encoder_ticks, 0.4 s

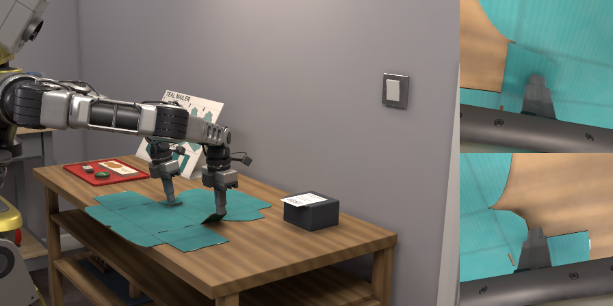R joints 81 34 -101 70 -94 71 -144, 547 -232 857, 5 -2 -100, 1 -100 2, 0. L joints 79 14 -106 65 -94 57 -124, 543 40 822, 15 -15 -98, 2 -99 15, 0. Torso joints 437. Base. Camera -421 -1636 1423, 56 79 -23, 82 -58 1
2974,2439,903,2839,980,2860,413,0,2948,2202,842,2785,980,2696,632,0,437,0,0,2048

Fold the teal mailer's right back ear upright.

2987,2410,906,2887,953,2851,489,0,2939,2196,838,2774,978,2690,629,0,436,0,0,2048
